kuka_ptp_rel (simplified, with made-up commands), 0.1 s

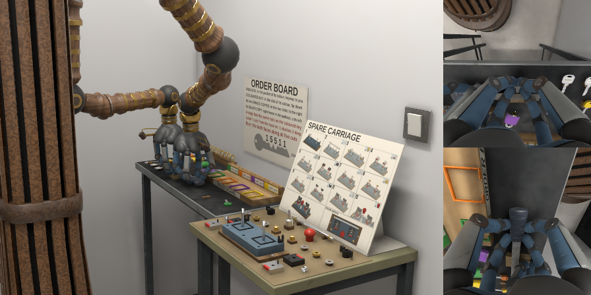R joints -13 49 -98 61 51 -65 -52, 484 244 25, 6 2 -100, -74 67 -3, 36, tips 0 -30 176, 26 7 176, 4 25 176, -24 -7 175. L joints 8 -10 9 102 3 -91 -62, 443 359 35, 1 -2 -100, -70 71 -2, 10, tips 0 10 179, 12 -1 179, 0 -20 180, -21 1 179. Torso joints 680. Base. Camera -354 -1538 598, 46 86 -23, 88 -47 0

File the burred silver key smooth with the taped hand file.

R: PTP_REL {A1 2.35, A2 -0.24, A3 -0.98, A4 2.30, A5 -0.85, A6 -0.62, A7 0.29}
R: GRIP(21.2)
L: GRIP(0.0)
